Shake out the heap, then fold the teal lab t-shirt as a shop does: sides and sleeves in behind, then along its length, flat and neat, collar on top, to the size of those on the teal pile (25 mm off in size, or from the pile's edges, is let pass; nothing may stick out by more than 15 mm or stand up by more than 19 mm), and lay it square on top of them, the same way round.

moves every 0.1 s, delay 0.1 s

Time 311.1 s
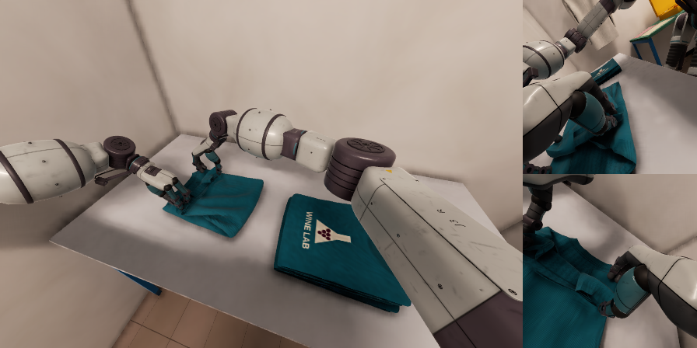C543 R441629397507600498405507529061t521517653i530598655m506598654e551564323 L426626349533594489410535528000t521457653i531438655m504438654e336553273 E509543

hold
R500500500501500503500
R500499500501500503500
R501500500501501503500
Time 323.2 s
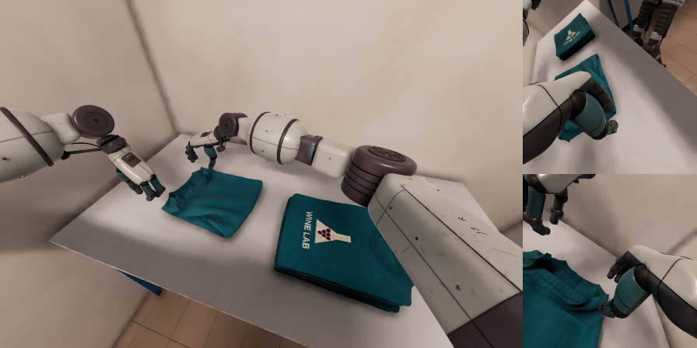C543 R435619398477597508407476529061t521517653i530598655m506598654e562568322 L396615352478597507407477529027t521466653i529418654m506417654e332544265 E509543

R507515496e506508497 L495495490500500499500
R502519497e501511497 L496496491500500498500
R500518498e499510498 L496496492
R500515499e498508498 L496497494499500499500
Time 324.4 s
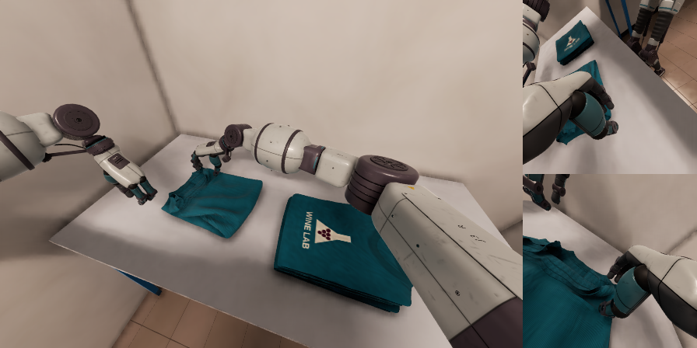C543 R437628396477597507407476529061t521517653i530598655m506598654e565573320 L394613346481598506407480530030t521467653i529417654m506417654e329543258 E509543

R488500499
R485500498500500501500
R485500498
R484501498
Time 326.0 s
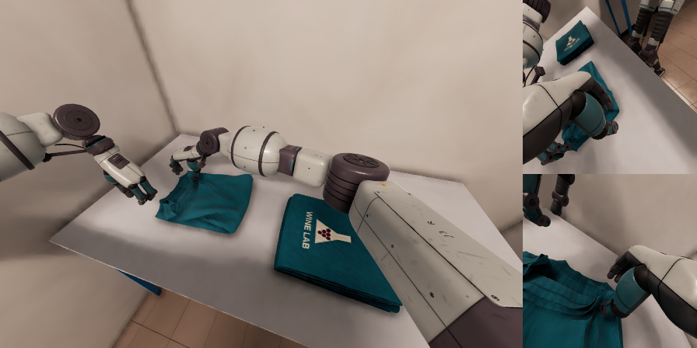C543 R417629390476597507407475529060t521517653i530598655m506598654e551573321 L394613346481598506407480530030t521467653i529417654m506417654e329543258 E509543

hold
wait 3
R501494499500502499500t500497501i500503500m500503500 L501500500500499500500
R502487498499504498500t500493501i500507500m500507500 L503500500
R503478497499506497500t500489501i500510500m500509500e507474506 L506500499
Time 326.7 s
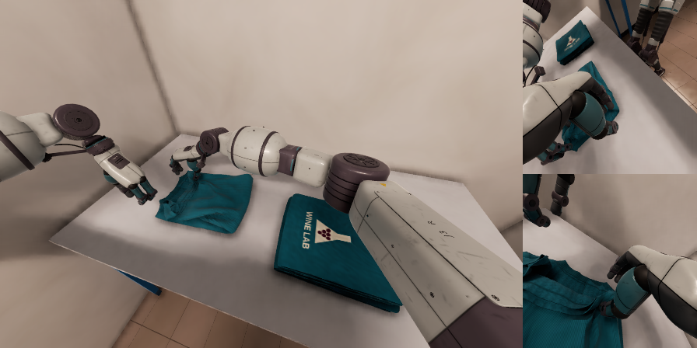C543 R417628389477597507408476530061t521517653i530598655m506599654e552572321 L394613346481598506407480529030t521467653i529417654m506417654e329543258 E509543

R505476495499508497500t500489500i500511500m500511500e509468507 L508500499501499501500
R512478492499510497500t500489500i500511500m500511500 L509500499
R519488488498512497500t500489500i500511500m500511500 L510499499500499501500
R524494486498512498500t500489500i500511500m500511500 L510500499500499501500
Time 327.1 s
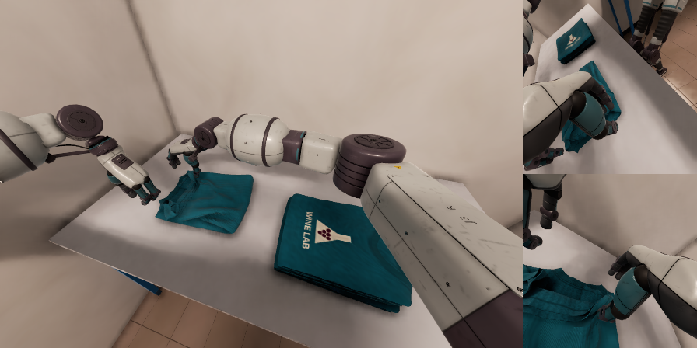C543 R420619387481598508411480540087t521505653i530612655m506612654e556560324 L397613346480598506406479528030t521467653i529417654m506417654e330543259 E509543

R525496485497512498500t500489500i500510500m500511500 L511500499
R526497485497513498500t500491499i500508499m500510500 L510500499500499501500
R525497485498513497500i500505499e523492497 L510500499
R525496485498513497500e521492497 L510500498501499501500
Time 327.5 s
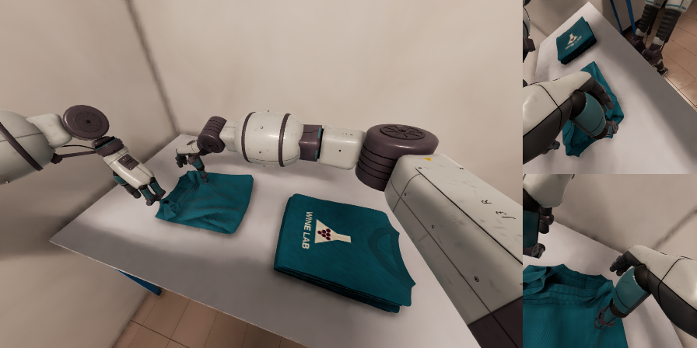C543 R430617382486599508419484556114t521491653i530625655m506625655e567556323 L401613345478597506406477527030t521467653i529417654m506417654e330543261 E509543

R524496485498512497500e519494497 L510500498501498501500
R525497485497512498500e520498496 L510500499
R525497485497513498500e519496496 L510500499500499501500
R525496485498513497500 L510501499
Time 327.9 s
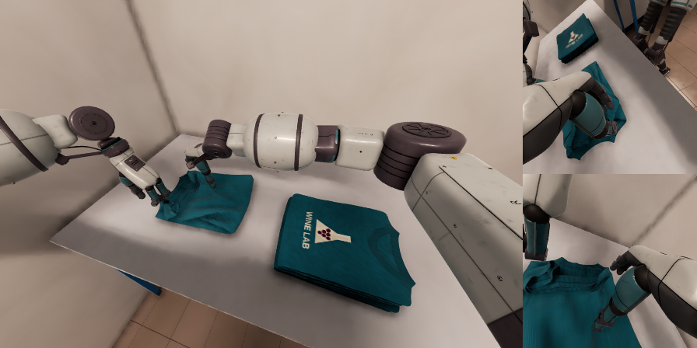C543 R441616375490599508430488570119t521488652i530628654m506628654e576554322 L405613345477597506406476524030t521467653i529417654m506417654e331544262 E509543

R525497485498512497500 L509502498500499500500
R524497485498512497500 L509503498500499500500
R524498485497513497500 L509503497
R521499485498513497500e508496498 L510503497
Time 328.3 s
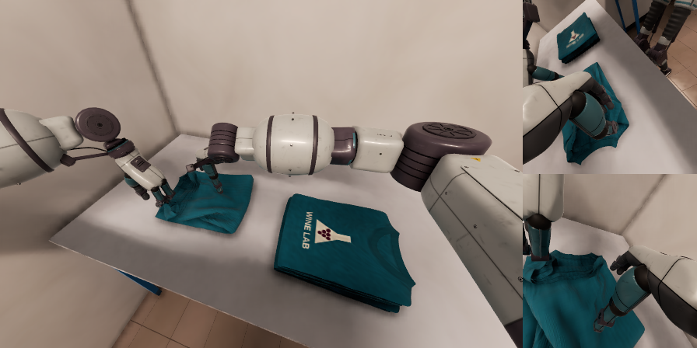C543 R452615369494600506444492582119t521488652i530628654m506628654e584553320 L409613344476597506406475523030t521467653i529417654m506417654e331544264 E509543

R518502486498513498500e507497498 L509503498500499500500
R514505486498512499500 L509503498
R511507485499512499500 L509503498500499501500
R510508485499513499500 L509503497
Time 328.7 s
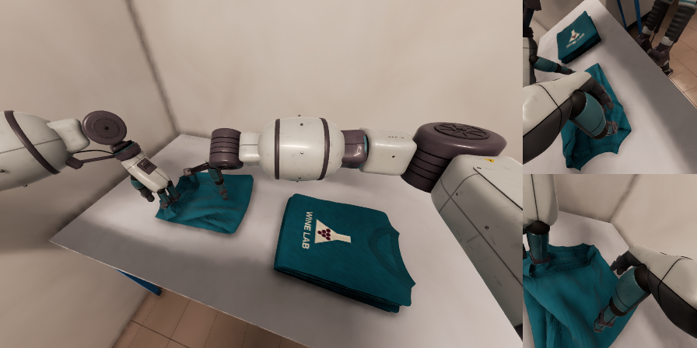C543 R460615363497600504460495592119t521488652i530628654m506628654e587553319 L413615343476597506406475522030t521467653i529417654m506417654e332545265 E509543

R510507486499513499500 L509503497
R510506486499513499500 L509503497500499500500
R510506486499513499500e497503501 L510503498
R510507486499513499500e496503501 L510502498e502497504
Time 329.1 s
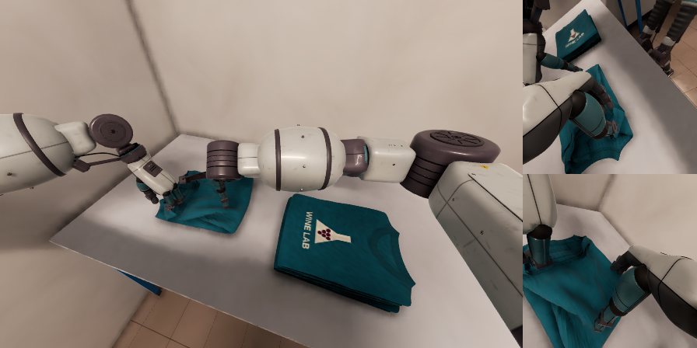C543 R464618357498600504478496597119t521488652i530628654m506628654e588557318 L417616342474597506406474521030t521467653i529417654m506417654e333545267 E509543

R510507486499513499500e496504501 L509502498501499500500
R510508486499512499500 L509502498501499501500
R509510487499511499500 L509504497
R506517492499507499500 L509502498
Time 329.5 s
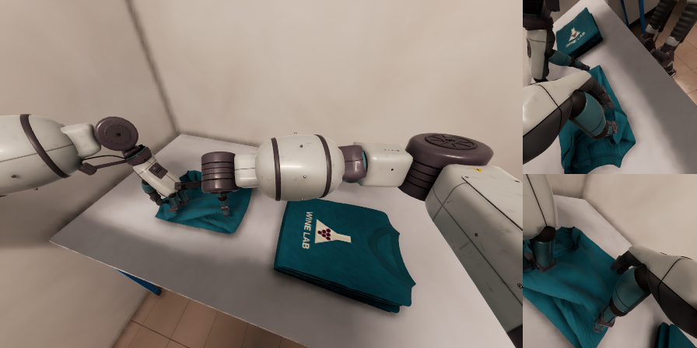C543 R469621351499600503496497600119t521488652i530628654m506628654e587559318 L420617341474596506406473520030t521467653i529417654m506417654e333545269 E509543

R502525497 L508502498500499500500
R500525500e498512498 L506502499
R499518500e498507499 L504502499
R500509500
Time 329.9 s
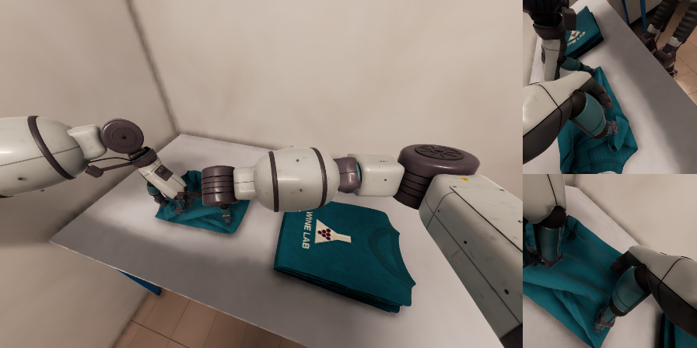C543 R470629349500600502503498600119t521488652i530628654m506628654e586565317 L424618340473596506406472519030t521467653i529417654m506417654e334545271 E509543

hold
hold
hold
hold
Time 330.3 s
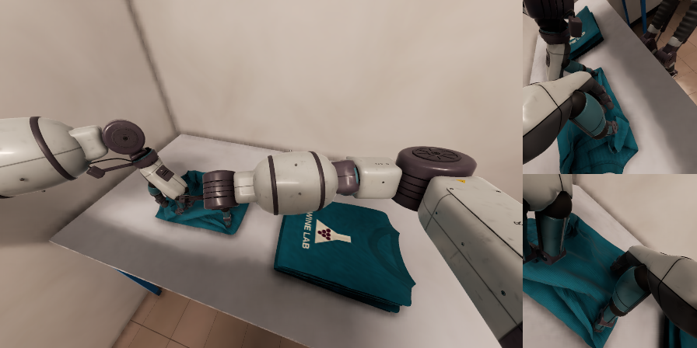C543 R470631349500600502502498600119t521488652i530628654m506628654e585565317 L424618340473596506406473519030t521467653i529417654m506417654e334546271 E509543

hold
R500502500
R500503500
R500504500
R500503500
R500503500t501500500
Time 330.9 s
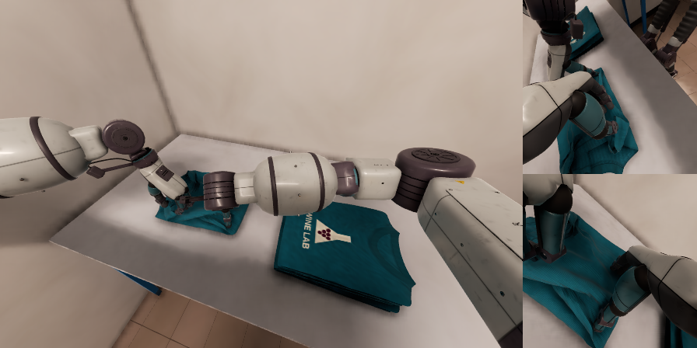C543 R470632349500600502502498600119t521488652i530628654m506628654e585566317 L424618340473596506406473519030t521467653i529417654m506417654e334546271 E509543

R500502500
R500502500
R500502500
R500502500
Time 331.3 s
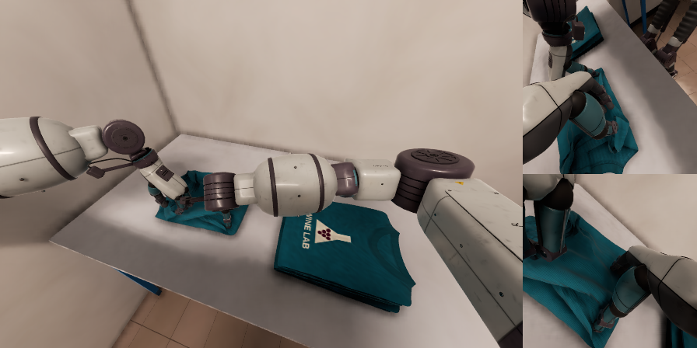C543 R470633349500600502502498600119t521487652i530628654m506628654e585567317 L424618340473596506406473519030t521467653i529417654m506417654e334546271 E509543

R500502500
R500503500
hold
hold
R500502500
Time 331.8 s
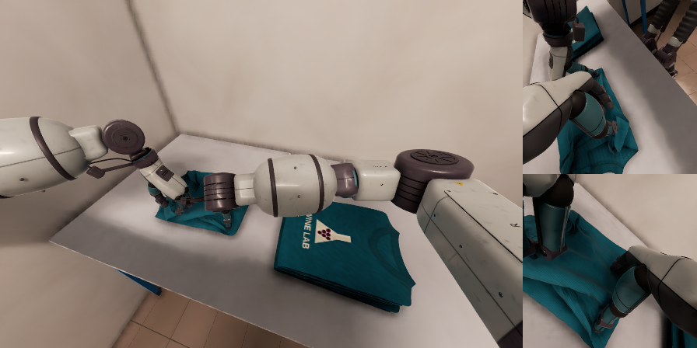C543 R470634349500600501502499600119t521487652i530628654m506628654e585567317 L424618340473596506406473519030t521467653i529417654m506417654e334546271 E509543

hold
Rt500502500m501500500
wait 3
R500503501
Rt501503500
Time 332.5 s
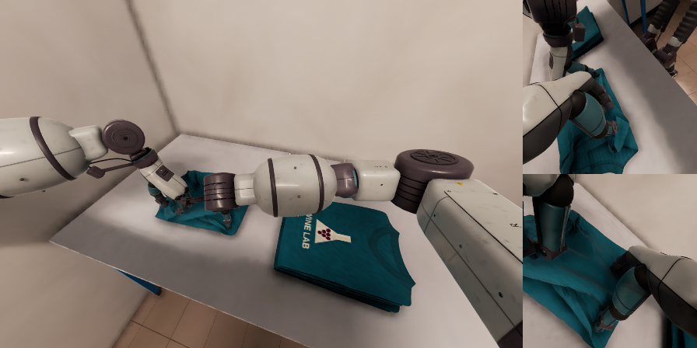C543 R470634349500600501502499600119t521487652i530628654m506629654e585567317 L424618340473596506406473519030t521467653i529417654m506417654e334546271 E509543

Rm500499500
R500503500t501505501
Rt501505501m499500500
Rt501506501
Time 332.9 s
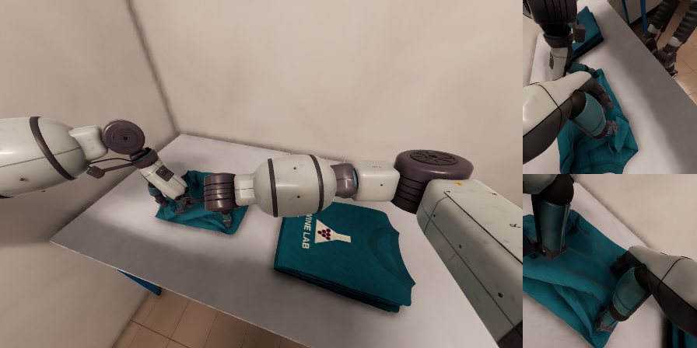C543 R470634350500600502502498600119t522488651i530628654m506628654e585567317 L424618340473596506406473519030t521467653i529417654m506417654e334546271 E509543

hold
Rt500504501
R500503500t500503501
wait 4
Rm500499501
hold
hold
hold
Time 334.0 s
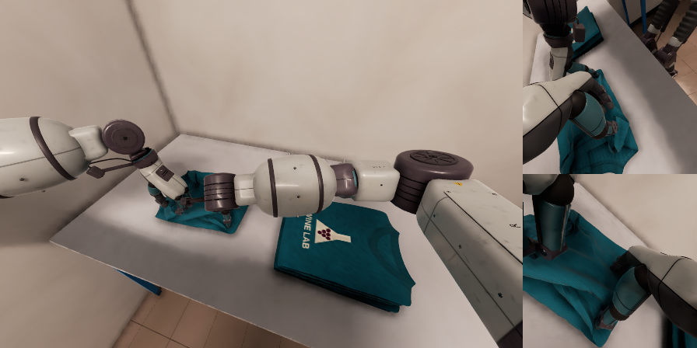C542 R470634350500600502502498600117t522491652i530628654m506628655e585567317 L424618340473596506406473519030t521467653i529417654m506417654e334546271 E509543

Rt500502500
hold
hold
Rt500502501
Rm501499499
Rt501503501
hold
Rt500502500
hold
hold
Rm499500501
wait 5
Rt501501500
hold
hold
Rt501502501
hold
hold
hold
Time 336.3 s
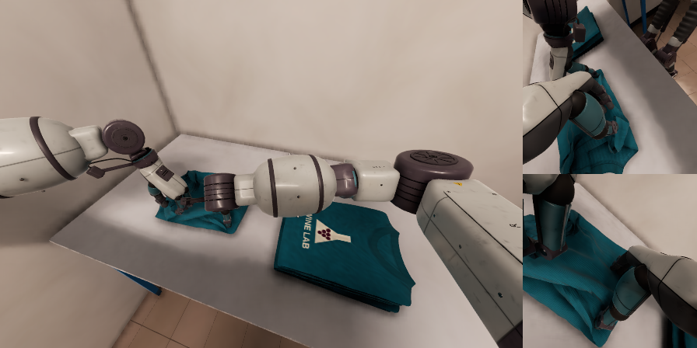C542 R470634350500600501502499600116t522491652i530628654m506628655e585567317 L424618340473596506406473519030t521467653i529417654m506417654e334546271 E509543

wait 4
Rt500501500
Lt500504500i500496500m500496500
L498501501500500501500t500507500i500493500m500493500
L497502502500500502500t500510500i500490500m500490500
Rm500500499 L497502502500500503500t500511500i500489500m500489500
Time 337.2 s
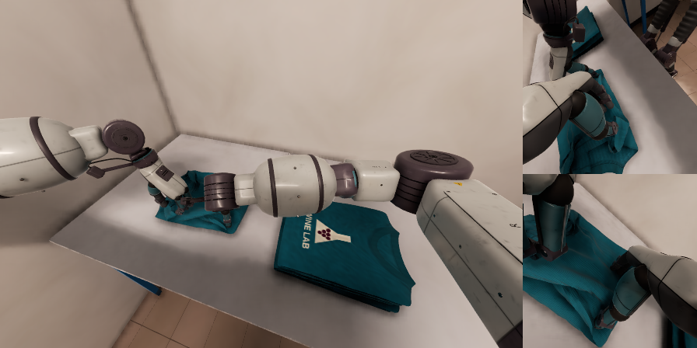C542 R470634350500600501502499600116t522492652i530628654m506628655e585567317 L424618340473596506406472519037t521470653i529413654m506413654e334546271 E509543

L498502502500500503500t500512500i500489500m500489500
L497502502501500502500
L497502502501500502500
L497502501500500502500
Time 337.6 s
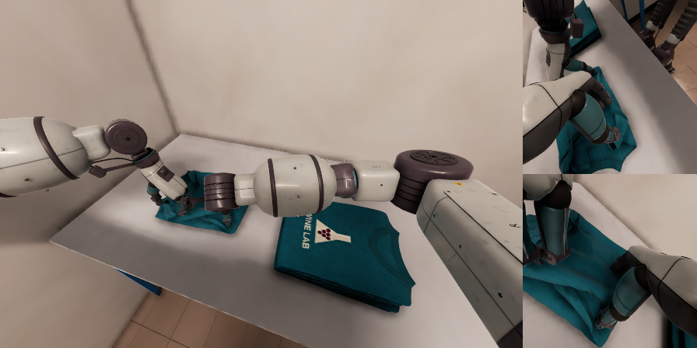C543 R470634349500600501502499600116t522492652i530628654m506628654e585567317 L423619341469595506407469519063t521483653i530400654m506400654e334546272 E509543

Rm500499501 L497502501500500503500
L497502502
L497502502501500502500
L497502502501500503500
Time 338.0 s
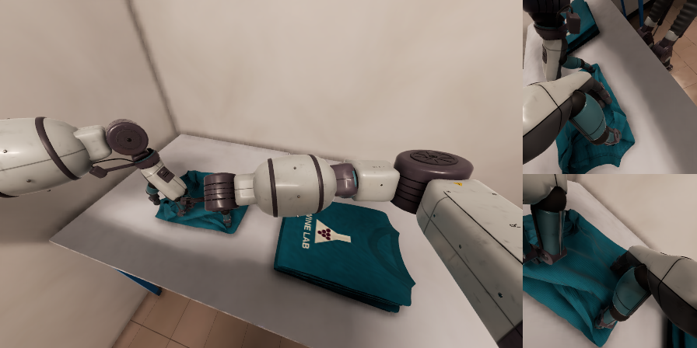C543 R470634349500600501502499600116t522492652i530628654m506628654e585567317 L421619341466594507408466519065t521485653i530399654m506399654e335546272 E509543

L498502501
Rt501501500
hold
hold
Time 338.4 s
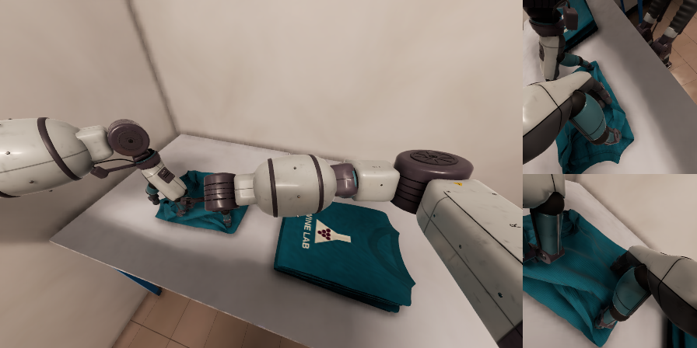C543 R470634350500600501502499600116t522492652i530628654m506628654e585567317 L420620342464593508409463518065t521485653i530399654m506399654e335546273 E509543

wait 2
L499502501
L499505501
L499508501
L500510501
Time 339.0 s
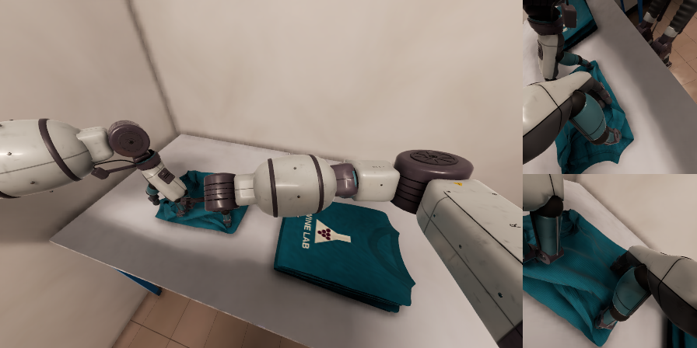C542 R470634350500600501502499600116t522492652i530628654m506628654e585567317 L420621342464593508409463518065t521485653i530399654m506399654e335546273 E509543

L500511501
L499512500
Rt500501500 L498512500500501500500
L496511501
